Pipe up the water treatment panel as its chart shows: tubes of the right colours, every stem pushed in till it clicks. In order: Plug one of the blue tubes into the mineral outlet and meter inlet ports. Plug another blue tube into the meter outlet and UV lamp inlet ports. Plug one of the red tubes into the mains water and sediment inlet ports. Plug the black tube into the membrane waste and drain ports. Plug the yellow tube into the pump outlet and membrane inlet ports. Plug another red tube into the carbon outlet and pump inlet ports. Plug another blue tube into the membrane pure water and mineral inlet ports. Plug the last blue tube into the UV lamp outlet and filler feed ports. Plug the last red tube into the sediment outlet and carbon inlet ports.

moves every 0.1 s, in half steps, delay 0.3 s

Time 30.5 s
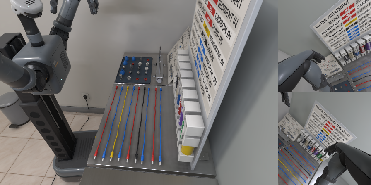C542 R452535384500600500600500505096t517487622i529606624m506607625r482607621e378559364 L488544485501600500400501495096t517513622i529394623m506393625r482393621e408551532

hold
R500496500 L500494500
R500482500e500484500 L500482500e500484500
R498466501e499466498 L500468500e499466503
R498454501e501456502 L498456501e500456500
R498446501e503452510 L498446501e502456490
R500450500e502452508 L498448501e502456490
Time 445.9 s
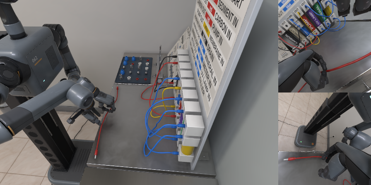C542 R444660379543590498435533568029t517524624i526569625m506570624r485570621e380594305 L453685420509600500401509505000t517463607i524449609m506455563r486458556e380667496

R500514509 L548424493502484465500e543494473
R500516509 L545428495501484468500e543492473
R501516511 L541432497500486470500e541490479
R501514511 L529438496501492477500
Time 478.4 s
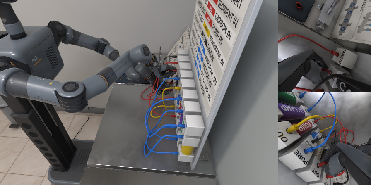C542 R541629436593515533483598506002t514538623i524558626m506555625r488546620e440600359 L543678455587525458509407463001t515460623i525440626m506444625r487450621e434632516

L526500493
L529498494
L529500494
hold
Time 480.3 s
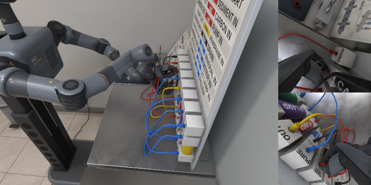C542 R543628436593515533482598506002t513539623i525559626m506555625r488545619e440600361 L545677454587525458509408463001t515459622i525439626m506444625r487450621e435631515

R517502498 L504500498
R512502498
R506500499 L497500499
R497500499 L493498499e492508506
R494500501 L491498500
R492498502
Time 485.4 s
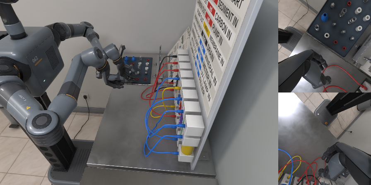C542 R475639425585551513448580530029t517524624i526570625m506570625r485570621e424608331 L488666476585542469538410480029t517476624i526431624m506430624r485430621e402617552

R496500488501502502500t500489500i501511500m500511500r499511500 L497498499499498503500t500512500i501488500m500489500r499488500
R488502468501504506500t500484500i501515500m500515500r499513500 L494496497497494506500t500516500i502484500m500484500r499487500
R479504443503506510500t500486500i501514500m500514500r499513500 L486492491495490512500t500514500i501487500m500487500r499487500
R474504423504508512500i501508500r499509500 L477488487491482518500
R472504415505510513500 L471484483490478523500
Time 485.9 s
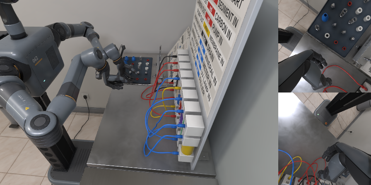C542 R474639423585552513447579531045t517516624i526578625m506578625r485578621e423608330 L488666476585543470539410481046t517484624i526422624m506422624r485421621e402617552

R475502430504510512500 L475486486490480521500
R481502447501508511500e452502469 L481490490493484517500
R486502460500504509500e461570493 L485490492494486514500
R488502459502504508500e456638520 L486492494494486514500
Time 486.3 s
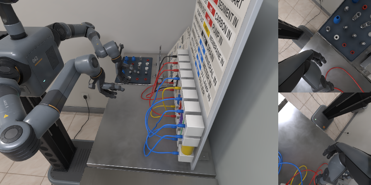C542 R468641406580559509442573537067t517505624i527588625m506589625r484589621e411605318 L483663474582553477553416493067t517495624i527412624m506411624r484411621e405617551

R483504446503508510500e449674554 L486494494494488514500
R481504438503510510500e449664576 L486492491495490512500
R485504454501510506500e467604562 L491494496497494506500
R493504479e488544533 L497498499
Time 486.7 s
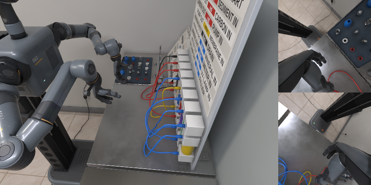C542 R464641396576564508439568540067t517505624i527588625m506589625r484589621e400619316 L479662472577562483563422504067t517495624i527412624m506411624r484411621e407618549

R500502496498502501500e500512513 L501500502498498501500
hold
hold
hold
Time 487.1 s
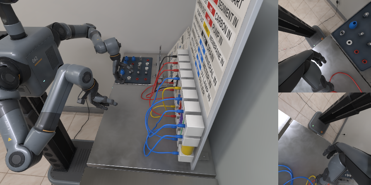C542 R462642388574567506438565544067t517505624i527588625m506589625r484589621e392643327 L477661471575564485566425508067t517495624i527412624m506411624r484411621e408618549

hold
hold
hold
hold
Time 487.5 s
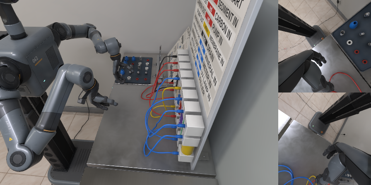C542 R462642388574567506438565544067t517505624i527588625m506589625r484589621e392643328 L477661471575564485566425509067t517495624i527412624m506411624r484411621e408618549

hold
hold
hold
hold
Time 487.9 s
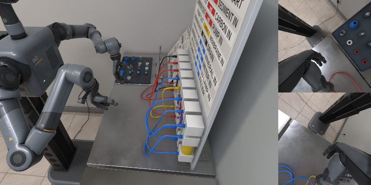C542 R462642388574567505438565544067t517505624i527588625m506589625r484589621e393643328 L477661472575564485566425509067t517495624i527412624m506411624r484411621e408618549

hold
hold
hold
hold
